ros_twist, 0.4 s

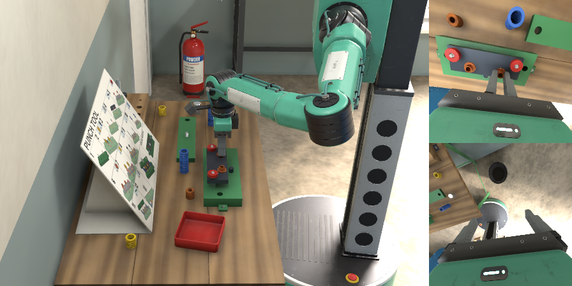R 477 -241 336, 0 0 -100, 0 -100 0, 110. L 387 395 80, -1 -1 -100, 16 -99 0, 15. Base. Camera 233 1751 962, 11 -84 -53, -99 -14 2

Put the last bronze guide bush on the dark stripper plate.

right_twist: {linear: {x: 0.000, y: 0.000, z: 0.000}, angular: {x: 0.00, y: 0.00, z: 0.00}}
right_gripper: {position: 0.110}
left_twist: {linear: {x: 0.000, y: 0.000, z: -0.010}, angular: {x: 0.00, y: 0.00, z: 0.00}}
left_gripper: {position: 0.000}
cmd_vel: {linear: {x: 0.000, y: 0.000}, angular: {z: 0.000}}
